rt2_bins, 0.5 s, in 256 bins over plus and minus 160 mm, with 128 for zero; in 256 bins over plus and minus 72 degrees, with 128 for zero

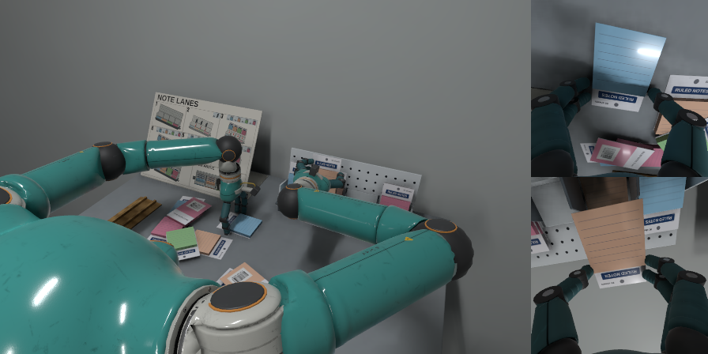R 640 -154 188, 97 1 -22, 2 99 11, 69, tips 0 -45 145, 12 42 146, -12 41 146. L 541 76 16, 1 0 -100, -99 -10 -1, 82, tips 0 50 146, 12 -49 147, -12 -49 147. Base. Camera -161 -363 690, 76 36 -54, 43 -90 -1

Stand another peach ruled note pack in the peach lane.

0 155 123 119 131 115 128 145 128 128 128 128 128 128 128 128 128 128 128 128 128 128 128 91 128 128 128 128 128 128 128 128 128 128 128 128
